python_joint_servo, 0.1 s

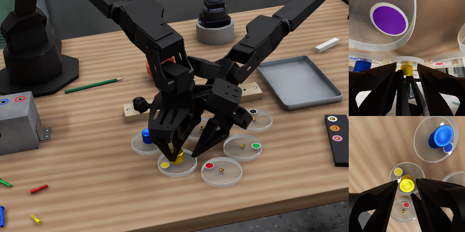R joints 33 35 75 0 70 -32, 479 -194 752, 0 0 -100, -91 41 0, 32. L joints 58 64 38 -4 23 5, 463 -170 742, 45 -68 -57, 83 55 0, 36. Camera 1090 -263 1258, -81 10 -57, 18 98 -9
right.servo_j([0.584, 0.610, 1.315, -0.004, 1.219, -0.565])
right.gripper.move(0.032)
left.servo_j([1.016, 1.125, 0.664, -0.070, 0.394, 0.084])
left.gripper.move(0.036)

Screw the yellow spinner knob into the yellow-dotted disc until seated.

right.servo_j([0.584, 0.610, 1.315, -0.003, 1.219, -0.572])
right.gripper.move(0.031)
